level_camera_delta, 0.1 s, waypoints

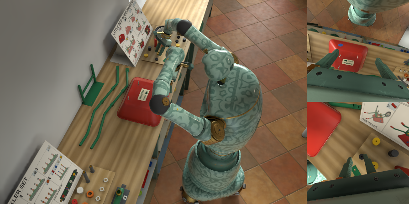R 38 1489 1526, -37 88 -31, -53 7 84, 34. L 107 1259 1059, 0 100 0, -29 0 -96, 110. Base. Camera 2391, 0 80 59, 100 0 0

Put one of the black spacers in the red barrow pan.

R492539500504488506500 L501500500 B500500500
